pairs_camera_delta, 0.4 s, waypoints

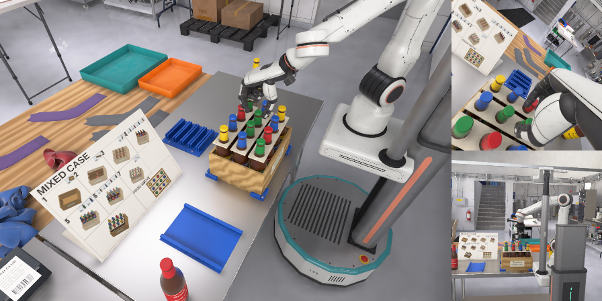R 104 -138 962, -1 70 71, -88 -34 33, 25, tips 21 35 177, 22 99 178, 9 62 106, -14 57 94, -30 55 85. Base. Camera 859, 0 -70 -71

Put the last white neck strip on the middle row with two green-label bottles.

position x=+46 y=-28 z=-64 rotation rx=+0.1 ry=+0.2 rz=-0.3 grip=+22 thumb thumb_x=+0 thumb_y=-15 thumb_z=-1 index index_x=+0 index_y=+14 index_z=+0 middle middle_x=+0 middle_y=+0 middle_z=+0 ring ring_x=+0 ring_y=+0 ring_z=+0 little little_x=+0 little_y=+0 little_z=+0 | base forward=+0 left=+0 turn_left=+0.0
